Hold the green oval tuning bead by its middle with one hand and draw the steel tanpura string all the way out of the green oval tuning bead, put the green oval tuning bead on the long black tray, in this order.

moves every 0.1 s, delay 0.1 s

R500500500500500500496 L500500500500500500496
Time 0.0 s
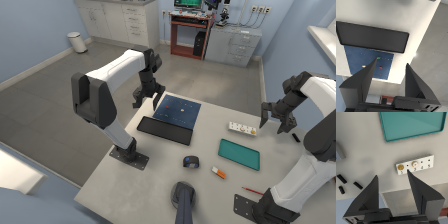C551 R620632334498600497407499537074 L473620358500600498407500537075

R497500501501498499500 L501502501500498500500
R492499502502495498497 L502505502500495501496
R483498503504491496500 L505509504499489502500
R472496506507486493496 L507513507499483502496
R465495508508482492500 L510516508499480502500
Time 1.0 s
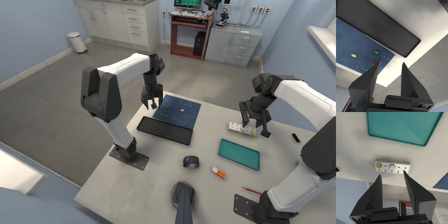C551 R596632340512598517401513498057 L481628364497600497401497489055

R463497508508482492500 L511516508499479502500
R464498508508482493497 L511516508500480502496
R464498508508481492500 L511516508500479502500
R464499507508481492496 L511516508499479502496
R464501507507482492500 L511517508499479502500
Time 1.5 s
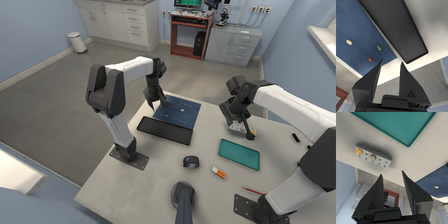C551 R578632344516593533408526470046 L487635368497600496411495455043

R464503507507482492496 L511517507499479502495
R463505508507482492500 L511517506499479502500
R463509508506481492500 L511518506499479502500
R464512508506482491500 L511519505499479502500
R465514507506482491500 L510519504499479501500
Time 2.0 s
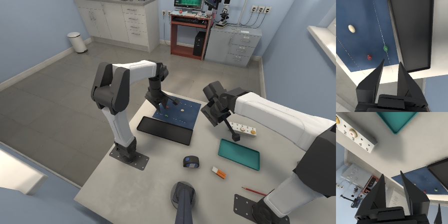C551 R558634349513585551427543447042 L492643372496600494436493424038

R465515507506482491500 L509519504499479501500
R466515507506482491497 L509519503499479501497
R471513506505484492497 L508518502499482501500
R478511504504488494500 L506514501499487501500
R487508502502493496500 L503510500499493501500
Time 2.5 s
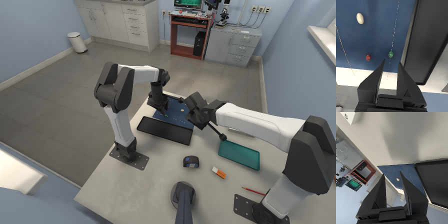C551 R544638352507579561446555436039 L495649374497600493460492409035

L502506499499497500500
R499506499500499498500
hold
hold
L501507498
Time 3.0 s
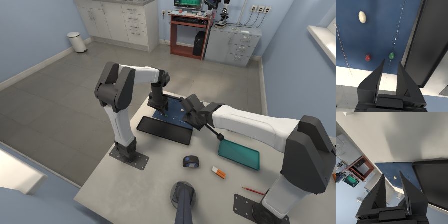C551 R543639352507578562447556436039 L496650374497600493461492408035

L501512497498500500500
L501516496
L501518497498500500495
L501518497
L501517497499500500497
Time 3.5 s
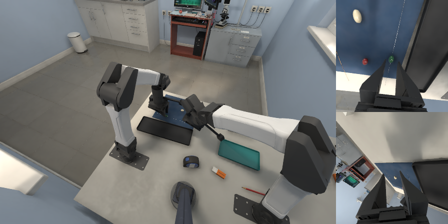C551 R543639352507578562447556436039 L496655374497600492461492408030

L500514497
L501511498
L501508498
hold
L500505497499500500483
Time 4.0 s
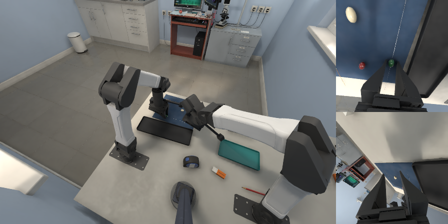C551 R543639352507578562447556436039 L496658374497600493461492408016

hold
L500505496
hold
R498504500 L500503496498500500496
R491503504501497498500 L500496498499500500500
R481502510502494497500 L501487499500500499500
R468502517504491497500 L502476501
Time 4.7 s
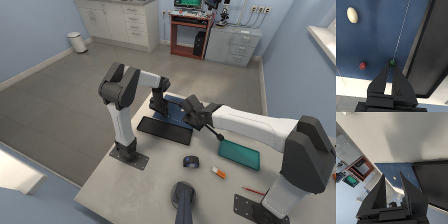C551 R541640352507578562450556434039 L495658373497600492461491408013

R460502521505489497500 L503468504
R458503520505489496500 L503469506
R461504518504490496500 L502477504
R469506514 L501486502
R479505509
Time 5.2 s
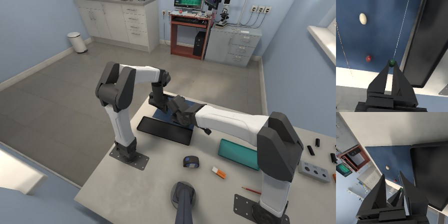C551 R523641361500574567464563431039 L496648374497600492461491408013

hold
R495502502 L501495502
hold
R498503500
R498503501
R499506504500501500500
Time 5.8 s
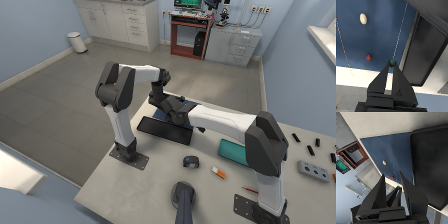C551 R520641362499574567464563431039 L496648374497600492461491408013

R499510508500501501500
R498515511500502502500
R499517514500502503500
R500515512
R500511509
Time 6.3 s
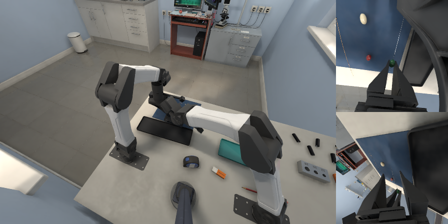C551 R520647366499574567462562431039 L496648374497600492461491408013

R499507506
hold
hold
R498504503500500501461
hold
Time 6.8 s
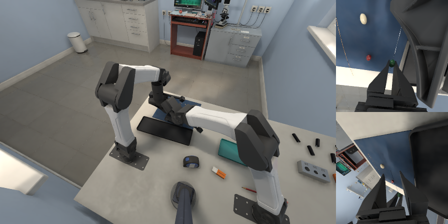C551 R520648367499574568461562432037 L496648374497600492461491408013

hold
hold
hold
R502503501
R506501499
R514500495
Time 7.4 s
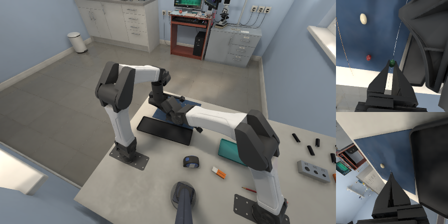C551 R521648367499573568461562432000 L496648374497600492461491408013

R522498490
R528495488
R531494488
R533496488
R533499486502499501500
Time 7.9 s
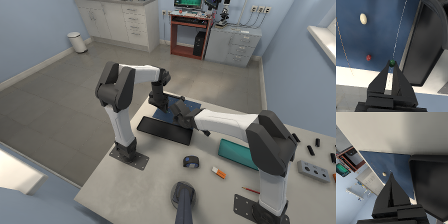C551 R532649362499574567461561431000 L496648374497600492461491408013

R534502485
R535503484
R535503485
R536501485
R530500487
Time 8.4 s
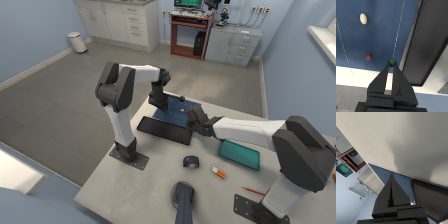C551 R551652354499574568461562432000 L496648374497600492461491408013

R522499491
R512499495
R506499497
R503498499
R502498500501500501500
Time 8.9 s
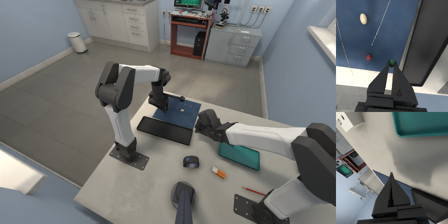C551 R557652351499574568461562432000 L496648374497600492461491408013

hold
hold
hold
R500500501498500502500 L499496495
R500503502495500503500 L496498486501500499500
R499505503492501504500 L491500473
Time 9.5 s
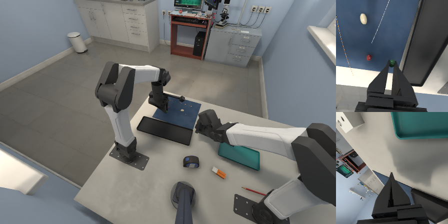C551 R557653351498576565461559430000 L495647372497600493461492408013

R498507503489501505500 L487502462
R498509501487501505500 L486505457500500500500
R500510500488501505500 L487507460
R500508500490501505500 L490508469501500500500
R501506500492500504500 L493508478
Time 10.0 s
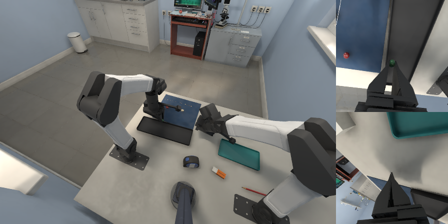C551 R556656351493585552456545422000 L489650356497600493461492408013

R500504501495500502500 L497506488
hold
hold
hold
L500504498
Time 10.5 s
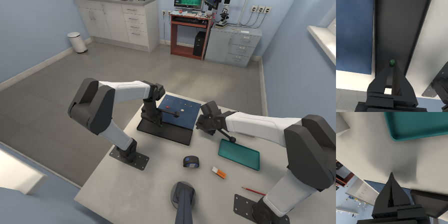C551 R556657351491587548456539420000 L488652352497600493461493408013

L500509498499500501500
L499514498
L500517499
L499516498
L499512499
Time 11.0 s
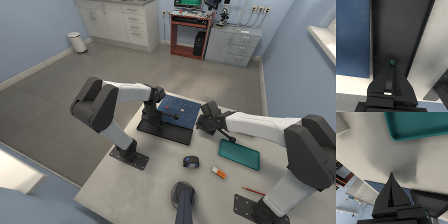C551 R556657351491587548456539420000 L488657351497600493461492408013

hold
hold
hold
R500501501499501500512 L499503499499500501510
L499503499499500501508
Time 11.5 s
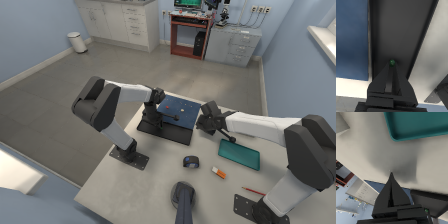C551 R556657351491587548456539420012 L488658351496600492461492408019

L500503499
hold
R500498500500500500500 L500499500500499500500
R499490499 L501492502501499500500
R500478498501500501511 L502480503502500500508
R501463496 L503466505502500499500
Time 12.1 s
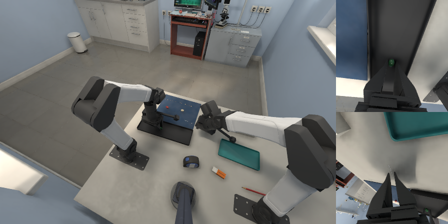C551 R556655350491588547456539419014 L488656351496600492461491408029

R500453494503500501520 L504457505502500498508
R500452493 L503455504502500499500
R500459492502500501511 L501461501501500500508
R500470493 L500472501
R499481496 L500483500
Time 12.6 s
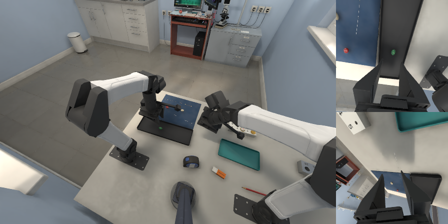C551 R557638346490587548455540420045 L489638352497600493462492408045

R499488498
hold
hold
hold
hold
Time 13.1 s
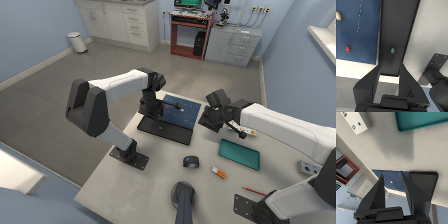C551 R558637346491587548456539419045 L488637352496600493462492408045

hold
hold
hold
hold
hold
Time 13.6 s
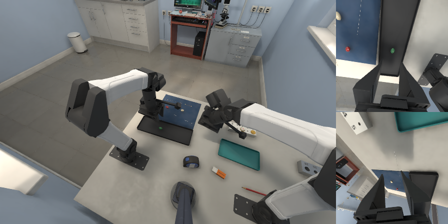C551 R558637346491587548456539419045 L488637352496600493462492408045

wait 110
R499494501
hold
hold
hold
hold
hold
hold
hold
hold
hold
hold
hold
hold
hold
hold
hold
hold
hold
hold
hold
hold
hold
hold
hold
hold
hold
hold
R499494501
done
